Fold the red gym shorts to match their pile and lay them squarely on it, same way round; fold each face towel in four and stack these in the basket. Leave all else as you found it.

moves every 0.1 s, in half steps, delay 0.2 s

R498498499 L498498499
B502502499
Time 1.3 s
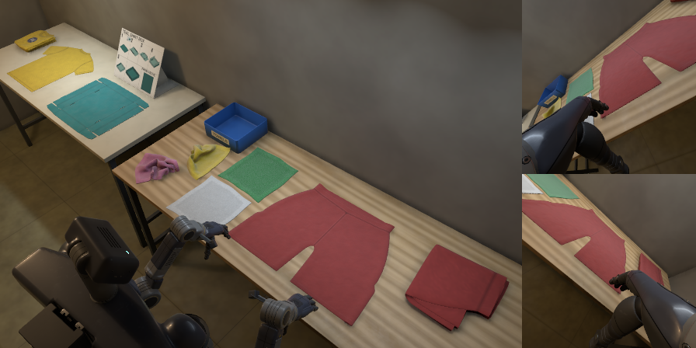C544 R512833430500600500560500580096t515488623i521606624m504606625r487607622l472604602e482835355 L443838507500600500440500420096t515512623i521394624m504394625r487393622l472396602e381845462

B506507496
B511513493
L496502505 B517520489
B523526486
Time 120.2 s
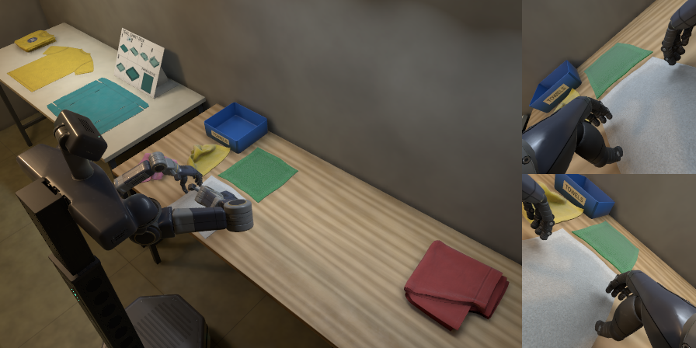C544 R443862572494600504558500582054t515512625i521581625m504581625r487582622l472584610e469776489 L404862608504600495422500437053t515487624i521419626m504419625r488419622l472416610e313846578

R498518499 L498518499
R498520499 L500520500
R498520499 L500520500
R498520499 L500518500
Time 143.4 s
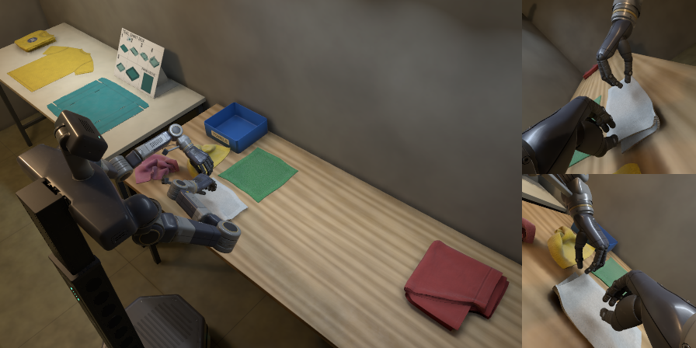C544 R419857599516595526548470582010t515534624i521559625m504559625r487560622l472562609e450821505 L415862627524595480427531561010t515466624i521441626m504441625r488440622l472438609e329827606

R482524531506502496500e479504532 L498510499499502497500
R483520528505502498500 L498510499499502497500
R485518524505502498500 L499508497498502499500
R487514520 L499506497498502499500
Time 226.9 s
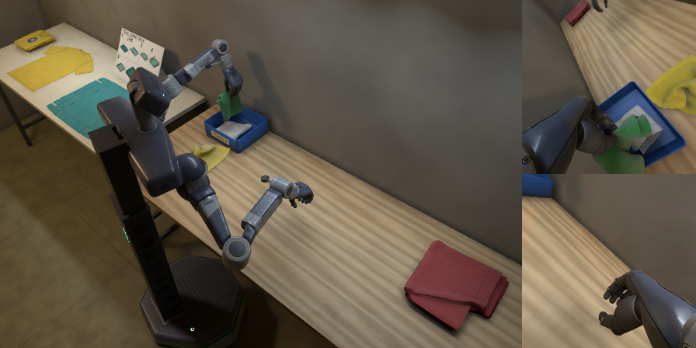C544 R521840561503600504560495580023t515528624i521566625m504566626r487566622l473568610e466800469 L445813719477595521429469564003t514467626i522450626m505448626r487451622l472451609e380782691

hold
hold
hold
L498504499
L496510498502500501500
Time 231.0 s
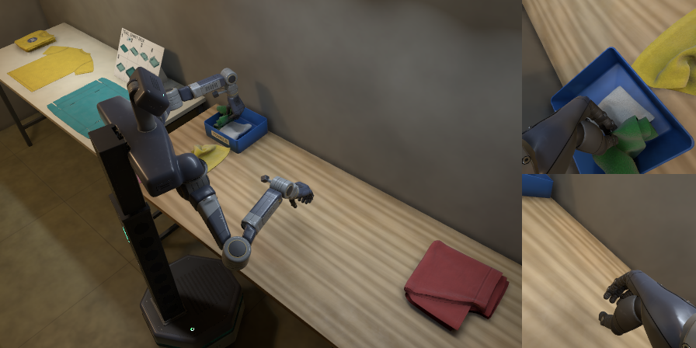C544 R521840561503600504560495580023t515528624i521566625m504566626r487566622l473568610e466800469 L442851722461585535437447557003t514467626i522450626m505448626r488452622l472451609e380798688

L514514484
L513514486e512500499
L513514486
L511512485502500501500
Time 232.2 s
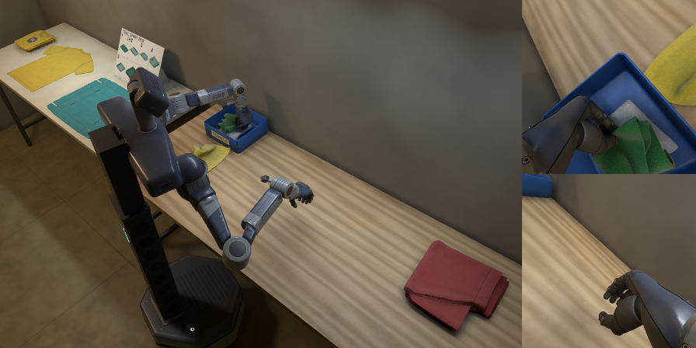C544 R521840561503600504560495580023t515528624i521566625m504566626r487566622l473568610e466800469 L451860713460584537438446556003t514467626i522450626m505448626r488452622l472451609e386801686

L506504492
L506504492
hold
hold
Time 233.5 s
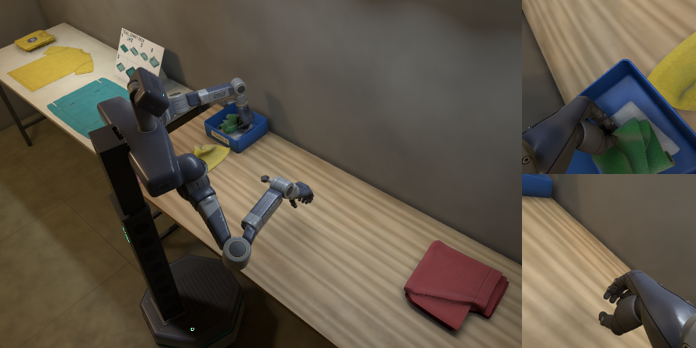C544 R521840561503600504560495580023t515528624i521566625m504566626r487566622l473568610e466800469 L453856712462586534436449558003t514467626i522450626m505448626r488452622l472451609e386800686

L490466507495500496500
L488464508496500494500e488482508
L489462506494500493500
L488460508494500493500
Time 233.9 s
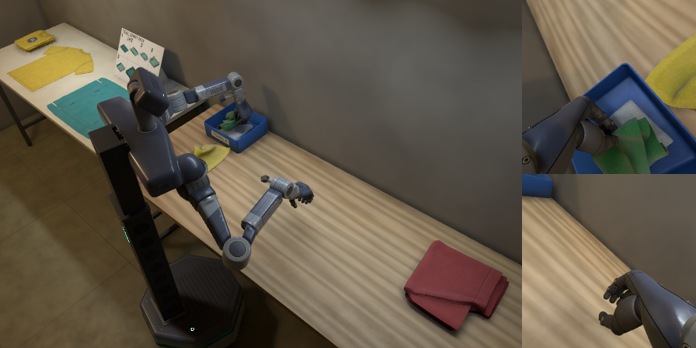C544 R521840561503600504560495580023t515528624i521566625m504566626r487566622l473568610e466800469 L451849714465588532435453559003t514467626i522450626m505448626r488452622l472451609e383798688

L488458508494500493500
L486458507494500495500
L485456509494500493500
L486454507493500492500
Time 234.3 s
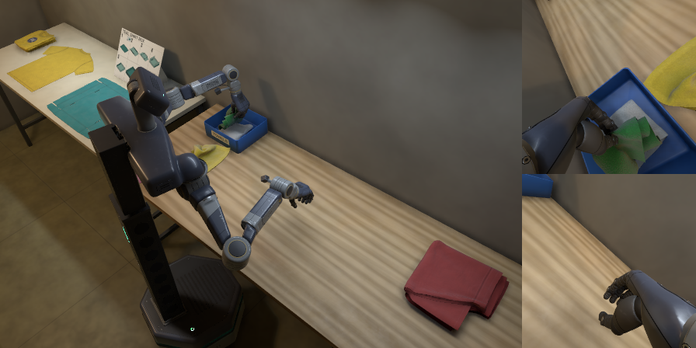C544 R521840561503600504560495580023t515528624i521566625m504566626r487566622l473568610e466800469 L449841715470591528432459561003t514467626i522450626m505448626r488452622l472451609e380795689

L489452506493498492500
L491452505493498492500
L496452498493496492500e496478505
L500448491494492493500
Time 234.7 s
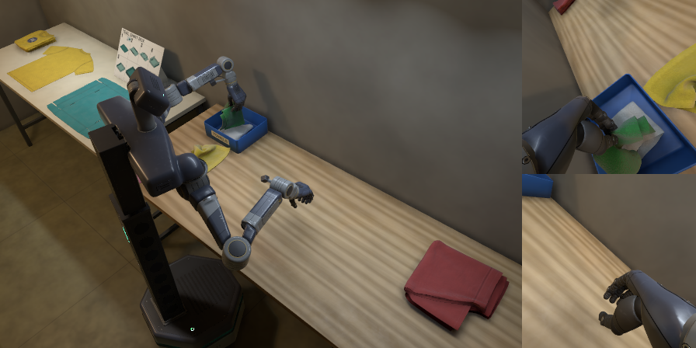C544 R521840561503600504560495580023t515528624i521566625m504566626r487566622l473568610e466800469 L447831717475594522430467563003t514467625i522449626m505447626r487452622l472451609e378792690

L501442483494490493500
L505444474494488493500
L506452468494486493500
L507468466494486493500
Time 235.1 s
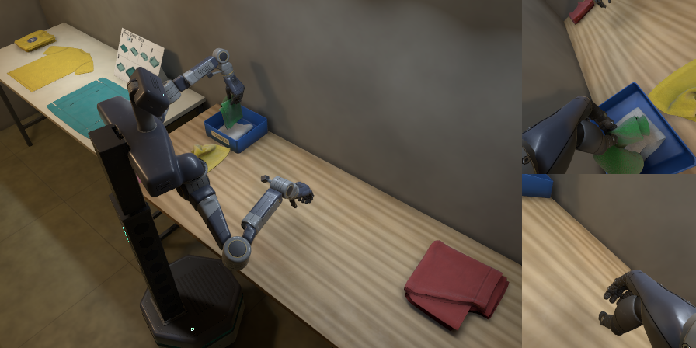C544 R521840561503600504560495580023t515528624i521566625m504566626r487566622l473568610e466800469 L447819714480597516424474560003t514467625i522449626m505447626r487452622l472451609e377788691

L507484464496484494500
L508494462497482497500e483508499
L506498461499480497500e485508500
L508500458499480497500
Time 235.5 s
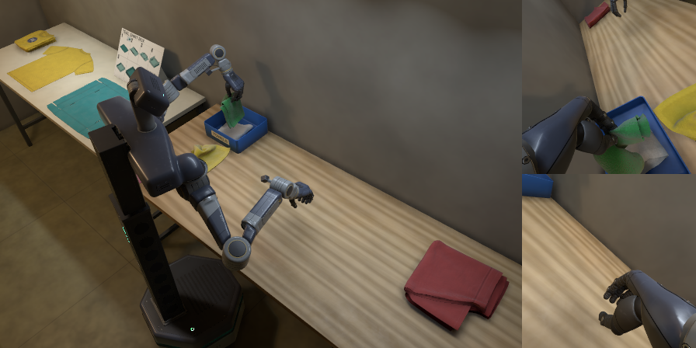C544 R521840561503600504560495580023t515528624i521566625m504566626r487566622l473568610e466800469 L450813706483598511417479551003t514466625i522449626m505447626r487451623l472451609e374789691

L508502453499480497500
L508502453499478497500
L509502451499478497500
L509502449499480497500
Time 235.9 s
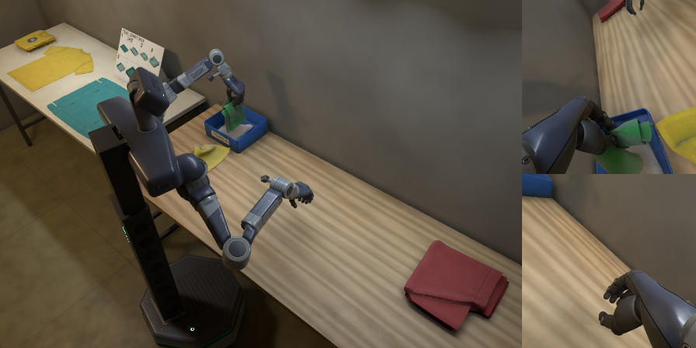C544 R521840561503600504560495580023t515528624i521566625m504566626r487566622l473568610e466800469 L452814697483598508409481537003t513466625i522449626m505447626r487451623l472451609e371793690

L508502447499480497500
L508504447499480497500e499510497
L508504449499480497500e501506498
L505504450499478497500e501506498
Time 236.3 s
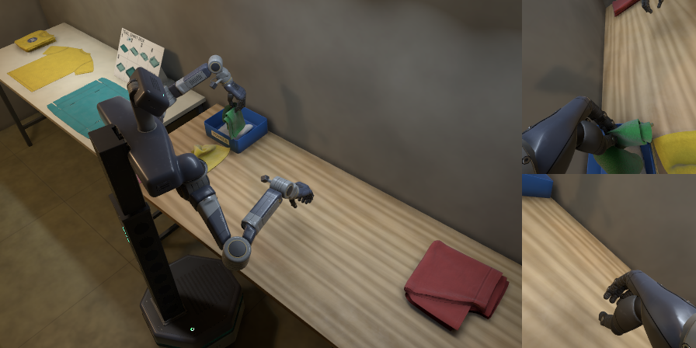C544 R521840561503600504560495580023t515528624i521566625m504566626r487566622l473568610e466800469 L454814685484599505404483523003t513466625i522449626m505447626r487451623l472451609e371796690

L506504448499478497500
L505506450499480497500
L506506452499482497500
L504506456499482497500
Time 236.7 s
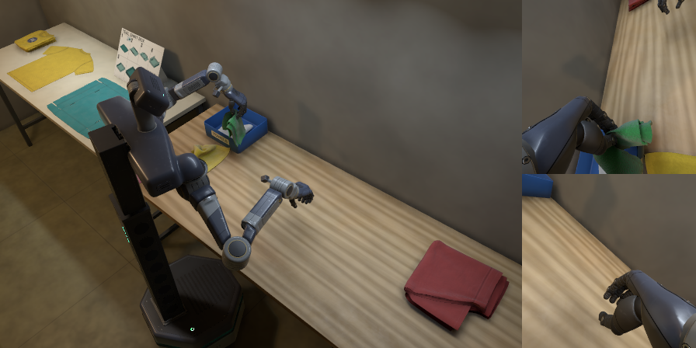C544 R521840561503600504560495580023t515528624i521566625m504566626r487566622l473568610e466800469 L456816674485599502401485507003t512466625i522449626m505447626r487451623l472451609e372798689

L502506457498480499500
L501506459498480499500r501506497
L502508461500482500500
L502510461499482502500e522492501
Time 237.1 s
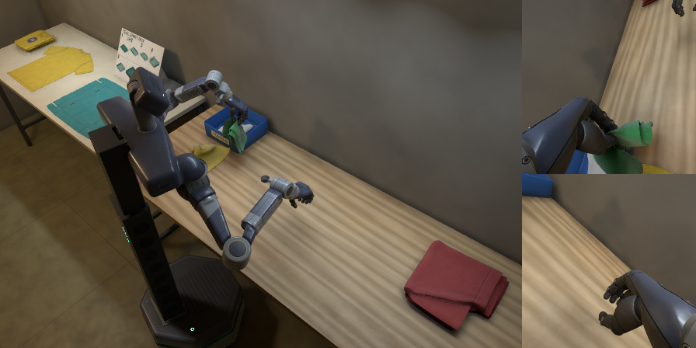C544 R521840561503600504560495580023t515528624i521566625m504566626r487566622l473568610e466800469 L457817664486599499401486492003t512466625i522449626m505447626r487450623l472451609e375799689

L501512463499482502500
L500512465500484500500
L498512464500484500500
L498514466499484502500
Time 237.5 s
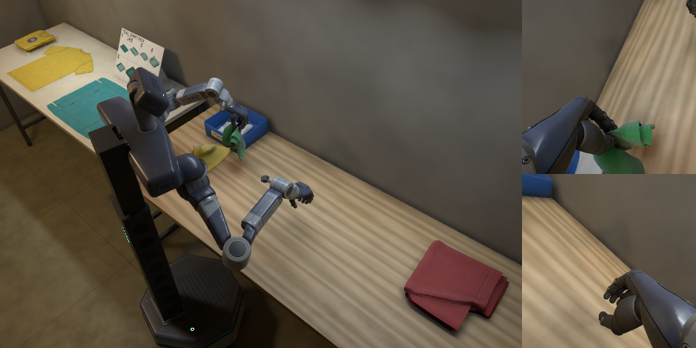C544 R521840560503600504560495580023t515528624i521566625m504566626r487566622l473568610e466800469 L458820655486599497403485479003t511466625i522449626m505447626r487452622l472451609e379798688

L499514469499484502500
L500516471499486502500
L500514471500486500500
L497514472500486500500
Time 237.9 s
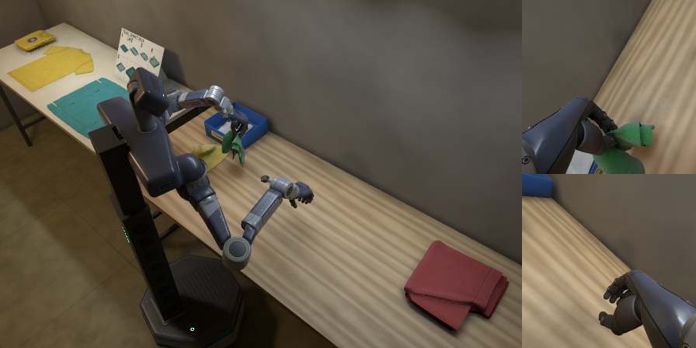C544 R521840560503600504560495580023t515528624i521566625m504566626r487566622l473568610e466800469 L459823648485599494407484467003t511466625i522449626m505447626r487452622l472451609e385799687

L498514475500488500500
L497514477499490502500
L497512477499490502500
L498512479500488500500
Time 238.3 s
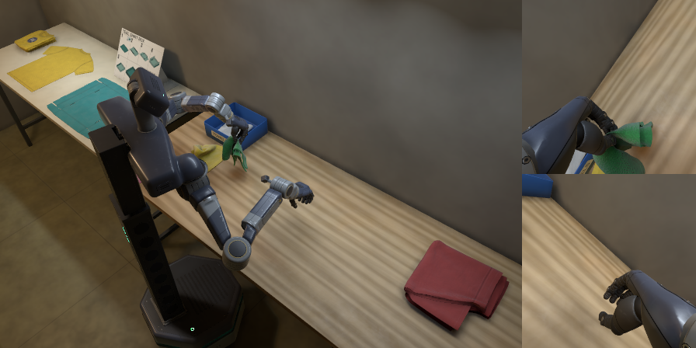C544 R521840560503600504560495580023t515528624i521566625m504566626r487566622l473568610e466800469 L459827642485599493410484459003t511466625i522449626m505447626r487451622l472451609e390801685

L496512480500490500500
L497510483500492500500e516498494
L498508486500492500500
L497504492
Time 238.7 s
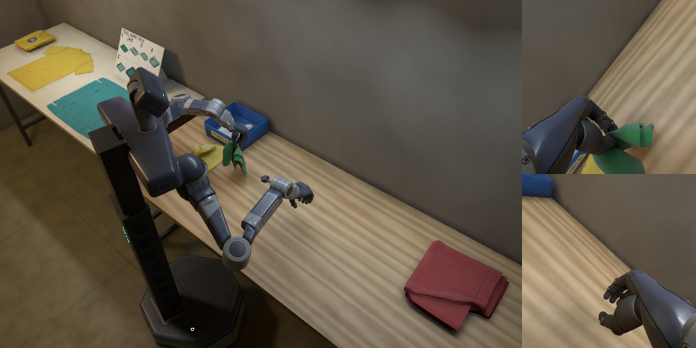C544 R521840560503600504560495580023t515528624i521566625m504566626r487566622l473568610e466800469 L459830637485599491414483452003t510466625i522449626m505447626r487451622l472451609e394801684

hold
hold
hold
hold
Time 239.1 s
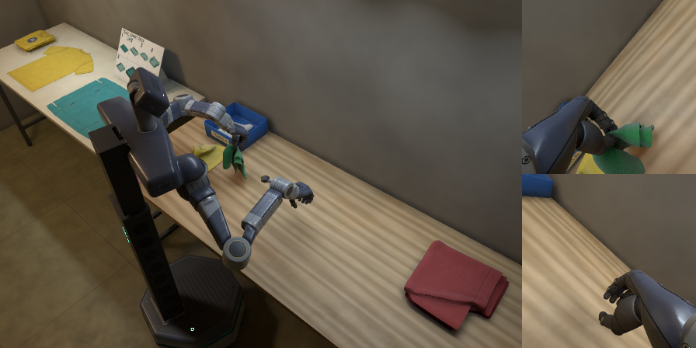C544 R521840560503600504560495580023t515528624i521566625m504566626r487566622l473568610e466800469 L459831636485599491415483450003t510466625i522449626m505447626r487451622l472451609e395802683

hold
hold
hold
hold
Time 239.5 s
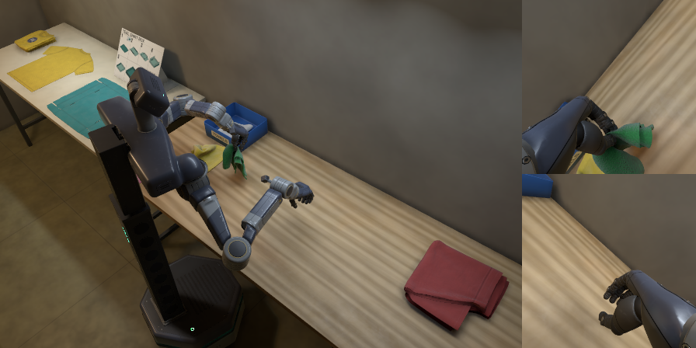C544 R521840560503600504560495580023t515528624i521566625m504566626r487566622l473568610e466800469 L459831636485599491415483450003t510466625i522449626m505447626r487451622l472451609e395802683

hold
hold
hold
hold
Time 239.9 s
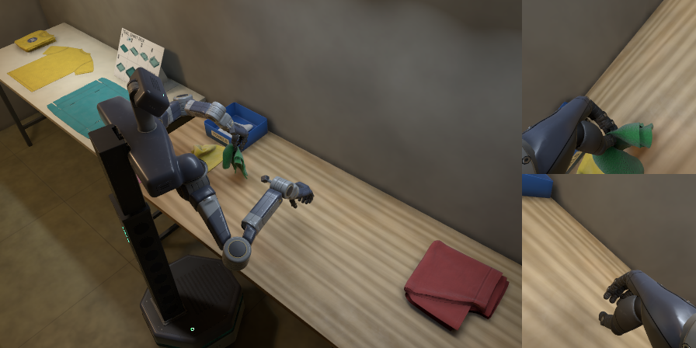C544 R521840560503600504560495580023t515528624i521566625m504566626r487566622l473568610e466800469 L459831636485599491415483450003t510466625i522449626m505447626r487451622l472451609e395802683

hold
hold
hold
hold
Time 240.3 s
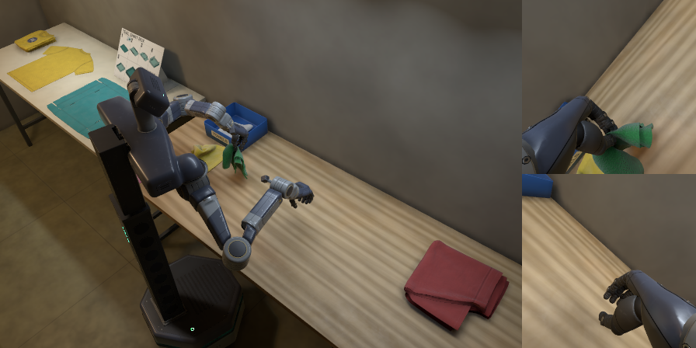C544 R521840560503600504560495580023t515528624i521566625m504566626r487566622l473568610e466800469 L459831636485599491415483450003t510466625i522449626m505447626r487451622l472451609e395802683

hold
hold
hold
hold
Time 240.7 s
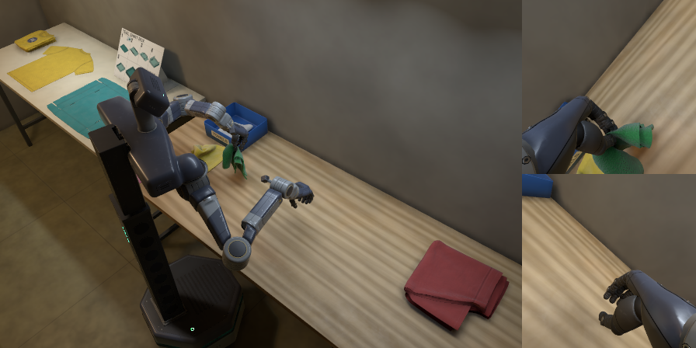C544 R521840560503600504560495580023t515528624i521566625m504566626r487566622l473568610e466800469 L459831636485599491415483450003t510466625i522449626m505447626r487451622l472451609e395802683

L498506499499498502500
L500514500
L501516503498498504500
L501518503
L501520503498498504500
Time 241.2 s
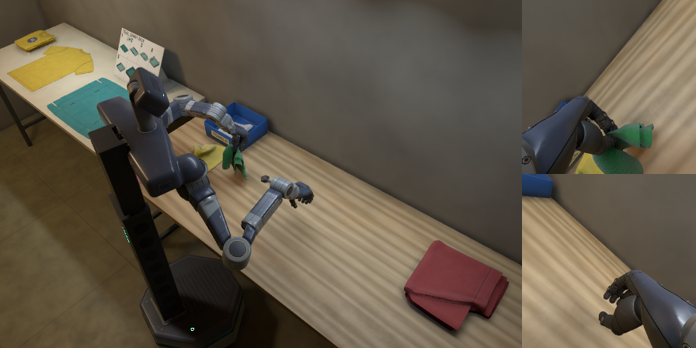C544 R521840560503600504560495580023t515528624i521566625m504566626r487566622l473568610e466800469 L459833636484598490416482449003t510466625i522450626m505447626r487451622l472451609e395803683

L503520503498498504500
L506520505497500503500
L508522506497500503500
L507524508498498505500
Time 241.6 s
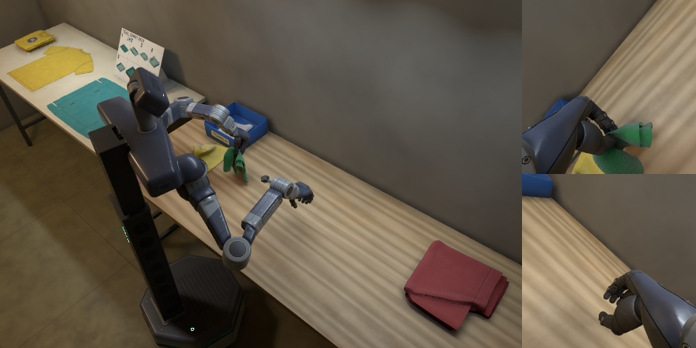C544 R521840560503600504560495580023t515528624i521566625m504566626r487566622l473568610e466800469 L460837637481598489417478449003t510466625i522450626m505447626r487451622l472451609e394805682

L511524509498498505500
L515524511496498505500e503500497
L517524512496498505500
L518524513498498505500
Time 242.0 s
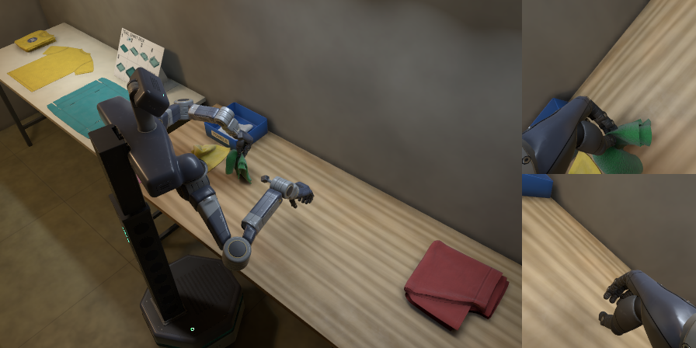C544 R521840560503600504560495580023t515528624i521566625m504566626r487566622l473568610e466800469 L463843638478596486418474448003t510466625i522450626m505447626r487452622l472451609e394807681

L520524513498500505500
L521524516495500506500
L523522517495498506500
L523522517496498505500
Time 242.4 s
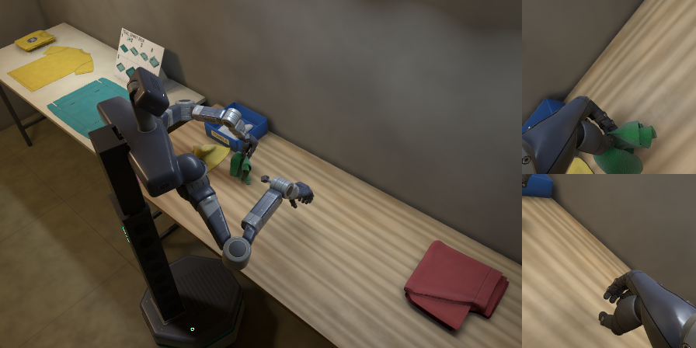C544 R521840560503600504560495580023t515528624i521566625m504566626r487566622l473568610e466800469 L467848641473595483420468449003t510467625i522450626m505447626r487452622l472451609e396807680

L523520517498500504500
L525520518498500504500
L527518519496498505500
L528518517496500505500
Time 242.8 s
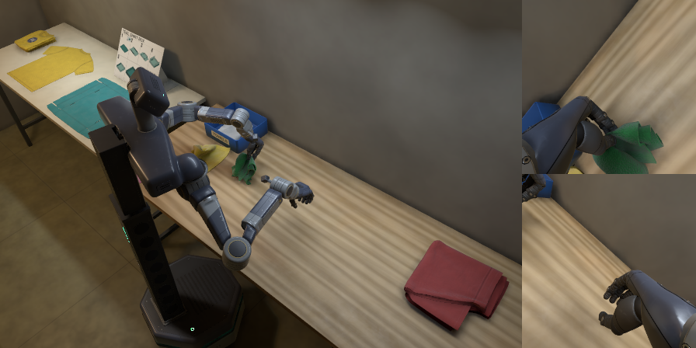C544 R521840560503600504560495580023t515528624i521566625m504566626r487566622l473568610e466800469 L473853645469593480422463450003t510467625i522450626m505447626r487452622l472451609e399808678

L527518519498500505500
L527516519498500505500e523490493
L525516518497500503500e523490493
L525516518497500503500
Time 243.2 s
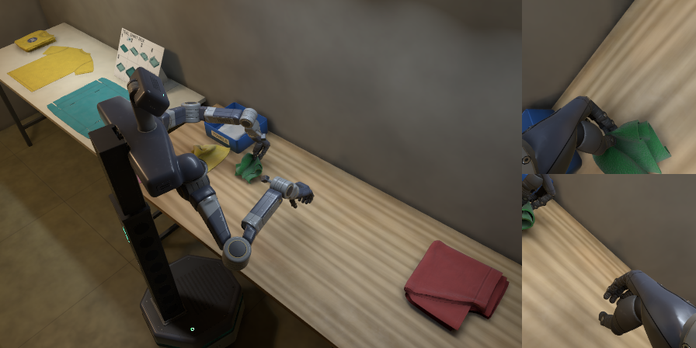C544 R521840560503600504560495580023t515528624i521566625m504566626r487566622l473568610e466800469 L479858649465591477424458450003t510467625i522450626m505447626r487452622l472451609e404807676

L525514518498500504500
L524512520499498502500
L523512517499500502500
L521512516499500502500
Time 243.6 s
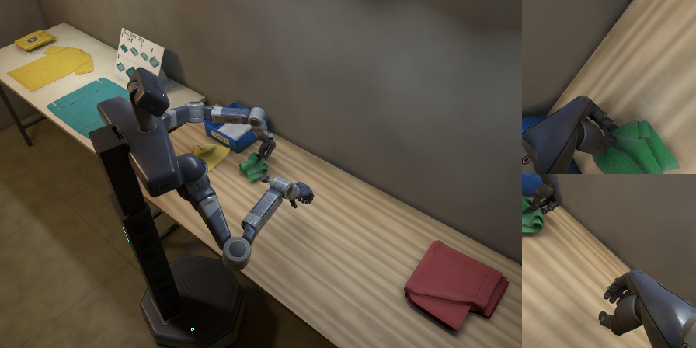C544 R521840560503600504560495580023t515528624i521566625m504566626r487566622l473568610e466800469 L485861653462589476425455452003t510467625i522450626m505447626r487452622l472451609e409806674

L521512516499500502500
L520510513499500502500
L518508513499500502500
L516508514
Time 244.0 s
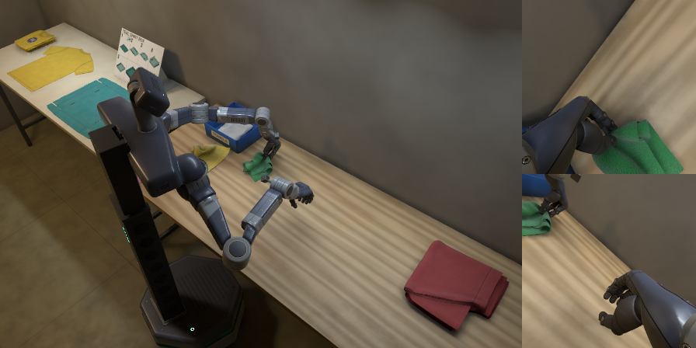C544 R521840560503600504560495580023t515528624i521566625m504566626r487566622l473568610e466800469 L491864657460588475426453452003t510467625i522450625m505447626r487452622l472451609e414805671

L515508511497498501500
L515506511
L515506511499500502500
L511506509
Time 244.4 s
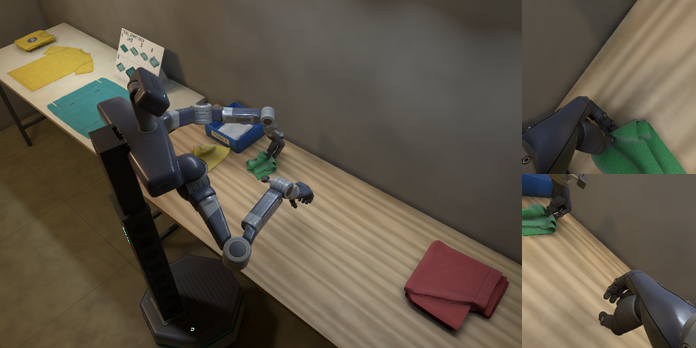C544 R521840560503600504560495580023t515528624i521566625m504566626r487566622l473568610e466800469 L495866659459587473427451452003t510467625i522450625m505447626r487452622l472451609e418804667

L507504508
L505500504
R497498501
L497500501500500500500
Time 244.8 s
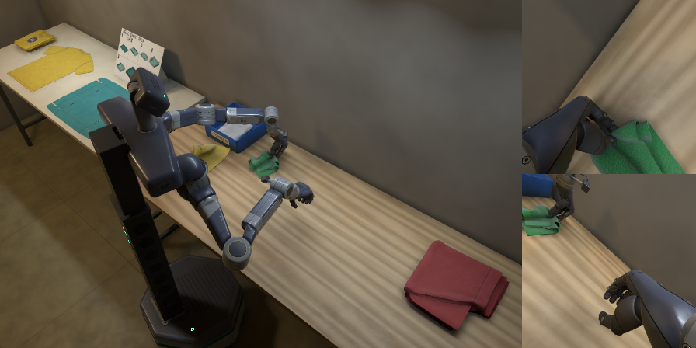C544 R521841560503600504560495580023t515528624i521566625m504566626r487566622l473568610e466800469 L498868661458587473427450453003t510467625i522450626m505447626r487452622l472451609e421803665

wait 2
Lt508463484i497519491
Lt507472489i498511495m499505496r500499499l500496501
L497498501t505491496i499494500m499495498r500491500l499490501
Lt505504499i500487500m499489499r500487500l500483500
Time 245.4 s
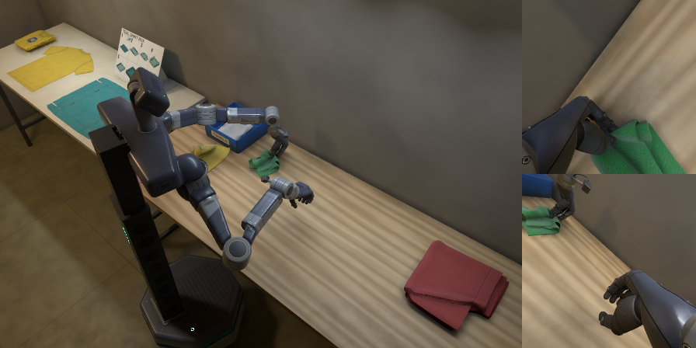C544 R521840560503600504560495580023t515528624i521566625m504566626r487566622l473568610e466800469 L498868661458587473427450453003t510467625i521450626m505447626r487452622l472450609e421803665

Lt505506499i499485500m500489499r500484500l501485499
Lt504508500i499488498m500491500r501489500
Lt502505500i499494499m500496500
Lt500501501i500499500m500499501
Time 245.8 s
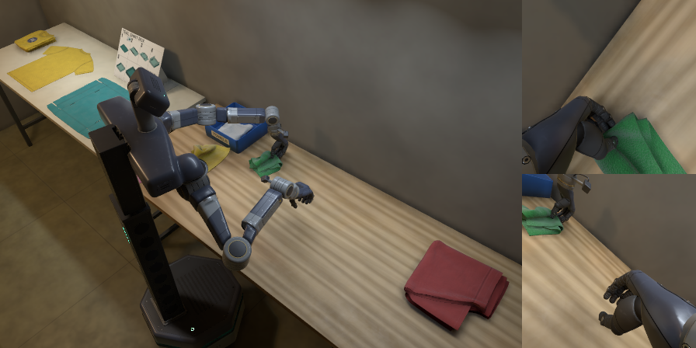C544 R521840560503600504560495580023t515528624i521566625m504566626r487566622l473568610e466800469 L498868661458587473427450453024t515472624i521433625m504433625r488434622l473433609e421803665

hold
Lt500495499i500499500r499503500l500502500
L497496501t500489498i500502499m500502499r499504500l500504500
Lm500503499r500504500
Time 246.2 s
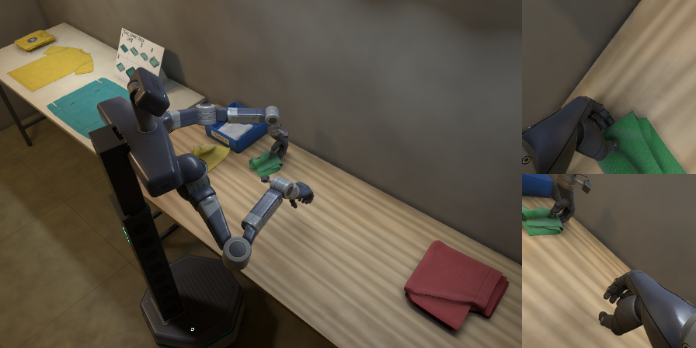C544 R521840560503600504560495580023t515528624i521566625m504566626r487566622l473568610e466800469 L498868661458587473427450453024t515472625i521433625m504433626r488434622l473432609e421803665

L497496501t500495499m500502499
Lt500501500
Li500499500r500501500l500501500
Lt500503501i500499501
Lm500499501
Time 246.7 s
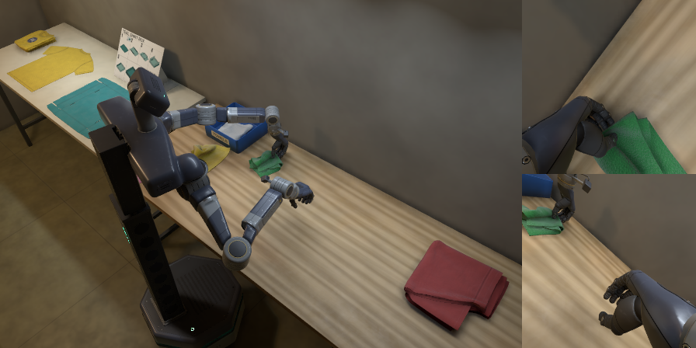C544 R521840560503600504560495580023t515528624i521566625m504566626r487566622l473568610e466800469 L498867661458587473427450453018t515467624i521433626m504435625r488438622l472437609e421803665

Lt500502501i500499501
hold
Lm500501500r500501500l500501500
L498494499i500501500
L506482505502500496500
L515468511506500492500r500501500
L510460511508502486500t500504500m500499500r500494500l500494500e489484519
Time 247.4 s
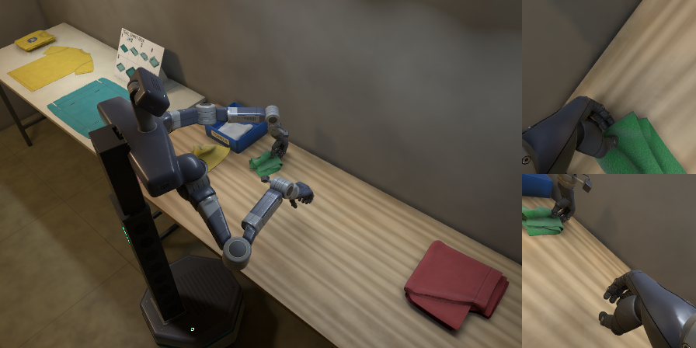C544 R521840560503600504560495580023t515528624i521566625m504566626r487566622l473568610e466800469 L499866662459587473427451452018t515468624i521434626m504436625r488439622l472438609e422802665

L499456506510504483500r500494500e475488531
L488454501511506481500t500504500e464494536
L479452497512508479500m500499500
L469456497512510479500
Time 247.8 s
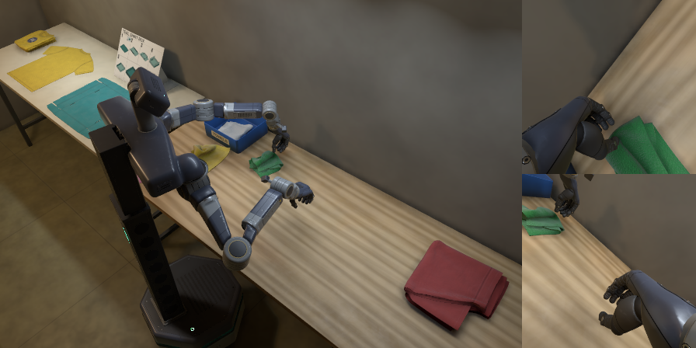C544 R521840560503600504560495580023t515528624i521566625m504566626r487566622l473568610e466800469 L501856663470593481420464451022t515471624i521434626m504435625r488434622l472432609e416799671

L462462496512512479500
L458470496508518482500
L456476500504526486500
L453480503503528488500
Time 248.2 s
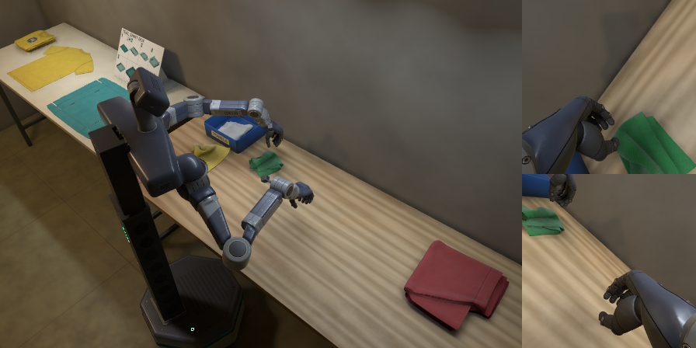C544 R521840560503600504560495580023t515528624i521566625m504566626r487566622l473568610e466800469 L494848663484598492411482458023t515472624i521434626m504434625r488434622l472432609e403801680

L450484504501528487500
L447486505500526489500e433510518
L448488508502524490500e434506514
L451492507502520490500
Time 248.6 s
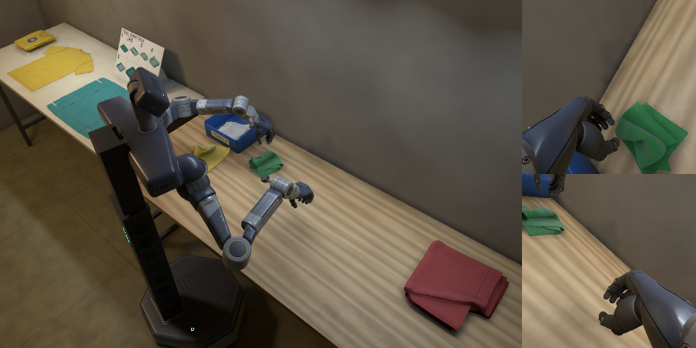C544 R521840561503600504560495580023t515528624i521566625m504566626r487566622l473568610e466800469 L483844664492600497403491477023t515472624i521434626m504434625r488434622l472432609e388804684

L452494505501518492500
L457496507503516493500
L466498507502514495500
L481498503
